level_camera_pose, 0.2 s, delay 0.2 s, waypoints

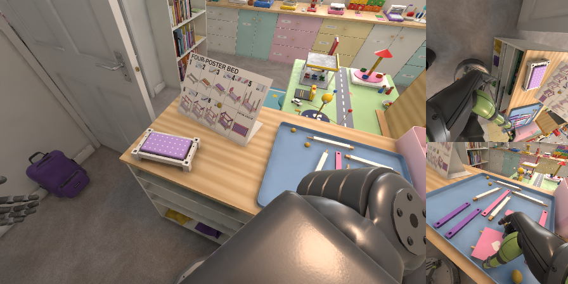R 504 576 144, -49 87 8, 18 1 98, 66, tips 15 -8 124, 15 102 125, 6 43 75, -10 40 66, -21 39 60. L -445 376 174, 90 17 40, 21 -98 -5, 96, tips 15 12 123, 21 -106 124, 4 -106 125, -13 -107 122, -28 -104 102. Base. Head -37 49. Camera 619, 0 76 65, 100 0 0
R626644286451587508518501598066t500500500i500500500m500500500r500500500l500500500 L389594293590517540521402495096t500500500i500500500m500500500r500500500l500500500 B500500500 E500500

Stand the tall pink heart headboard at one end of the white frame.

R626647285451587509518501598066 L389594293590518540521402495096 B501500501
